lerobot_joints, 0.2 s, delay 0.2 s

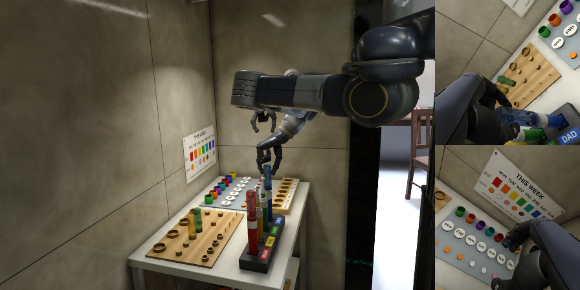R joints 94 87 -82 106 81 -62 13, 441 -420 304, 0 0 -100, 100 -1 0, 50, tips 15 15 124, 23 79 125, 7 79 125, -10 40 66, -21 39 60. L joints -27 91 -106 81 62 -99 104, 371 -144 214, 1 25 -97, -100 1 -1, 11, tips 15 -30 124, 16 -66 125, 6 -45 63, -10 -43 56, -22 -42 51. Torso joints 687. Base. Camera 154 843 545, 36 -90 -23, -93 -36 -6
{"right_j1.pos": 94.4, "right_j2.pos": 86.8, "right_j3.pos": -81.9, "right_j4.pos": 105.6, "right_j5.pos": 81.3, "right_j6.pos": -62.3, "right_j7.pos": 13.1, "right_grip.pos": 52, "right_thumb_x.pos": 14.7, "right_thumb_y.pos": 14.6, "right_thumb_z.pos": 124.4, "right_index_x.pos": 23.5, "right_index_y.pos": 79.4, "right_index_z.pos": 125.2, "right_middle_x.pos": 6.6, "right_middle_y.pos": 79.1, "right_middle_z.pos": 125.4, "right_ring_x.pos": -10.0, "right_ring_y.pos": 40.2, "right_ring_z.pos": 66.0, "right_little_x.pos": -21.1, "right_little_y.pos": 38.9, "right_little_z.pos": 59.6, "left_j1.pos": -27.0, "left_j2.pos": 91.3, "left_j3.pos": -106.0, "left_j4.pos": 80.9, "left_j5.pos": 61.6, "left_j6.pos": -98.7, "left_j7.pos": 104.0, "left_grip.pos": 11, "left_thumb_x.pos": 15.4, "left_thumb_y.pos": -30.0, "left_thumb_z.pos": 124.3, "left_index_x.pos": 16.4, "left_index_y.pos": -66.3, "left_index_z.pos": 125.1, "left_middle_x.pos": 6.3, "left_middle_y.pos": -44.8, "left_middle_z.pos": 62.9, "left_ring_x.pos": -10.1, "left_ring_y.pos": -42.6, "left_ring_z.pos": 55.7, "left_little_x.pos": -21.8, "left_little_y.pos": -41.6, "left_little_z.pos": 51.1, "t1.pos": 686.8, "forward.pos": 0.0, "left.pos": 0.0, "turn_left.pos": 0.0}

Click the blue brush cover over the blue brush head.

{"right_j1.pos": 94.1, "right_j2.pos": 86.8, "right_j3.pos": -82.0, "right_j4.pos": 105.2, "right_j5.pos": 81.2, "right_j6.pos": -62.3, "right_j7.pos": 13.0, "right_grip.pos": 52, "right_thumb_x.pos": 14.8, "right_thumb_y.pos": 14.4, "right_thumb_z.pos": 124.4, "right_index_x.pos": 23.5, "right_index_y.pos": 79.4, "right_index_z.pos": 125.2, "right_middle_x.pos": 6.6, "right_middle_y.pos": 79.2, "right_middle_z.pos": 125.3, "right_ring_x.pos": -10.1, "right_ring_y.pos": 40.3, "right_ring_z.pos": 65.4, "right_little_x.pos": -21.7, "right_little_y.pos": 39.6, "right_little_z.pos": 58.8, "left_j1.pos": -27.5, "left_j2.pos": 87.7, "left_j3.pos": -107.8, "left_j4.pos": 79.3, "left_j5.pos": 58.8, "left_j6.pos": -96.6, "left_j7.pos": 105.2, "left_grip.pos": 0, "left_thumb_x.pos": 17.6, "left_thumb_y.pos": -48.4, "left_thumb_z.pos": 118.8, "left_index_x.pos": 18.5, "left_index_y.pos": -47.6, "left_index_z.pos": 119.1, "left_middle_x.pos": 6.3, "left_middle_y.pos": -44.8, "left_middle_z.pos": 62.8, "left_ring_x.pos": -10.3, "left_ring_y.pos": -42.9, "left_ring_z.pos": 55.3, "left_little_x.pos": -21.1, "left_little_y.pos": -40.7, "left_little_z.pos": 52.0, "t1.pos": 686.6, "forward.pos": 0.1, "left.pos": 0.1, "turn_left.pos": 0.0}
